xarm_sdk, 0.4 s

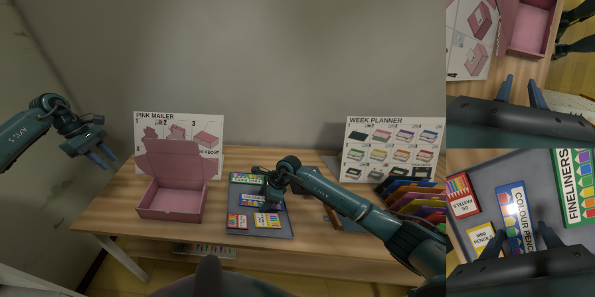R 472 -189 19, 7 25 -97, 97 -22 1, 71. L 536 356 208, -5 -34 -94, -99 16 0, 32. Base. Head -4 38. Camera 116 -6 571, 79 -6 -61, -7 -100 0
right.set_servo_cartesian([472.1, -189.2, 18.9, 179.3, -15.2, 77.3])
right.set_gripper_position(548)
left.set_servo_cartesian([536.4, 356.1, 207.6, -179.8, -20.4, -99.4])
left.set_gripper_position(247)
base.move(0.0, 0.0, 0.0)
head.move(-4.2, 37.8)

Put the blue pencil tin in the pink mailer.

right.set_servo_cartesian([471.1, -189.1, 18.7, 179.2, -15.1, 77.3])
right.set_gripper_position(494)
base.move(-0.2, 0.1, 0.0)
